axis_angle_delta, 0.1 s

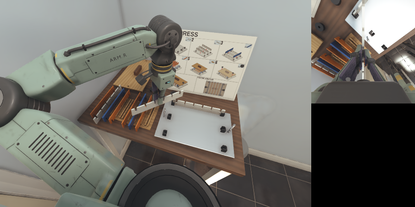R 566 85 967, -1 3 -100, -75 -66 -1, 4. Base. Head 14 50. Camera 231 18 1344, 63 15 -76, 24 -97 0

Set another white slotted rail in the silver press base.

position: -0.1 -3.7 0.0; rotation: -0.01 0.05 -1.00 10.5; gripper: 0.0
base: 0.0 0.0 0.0
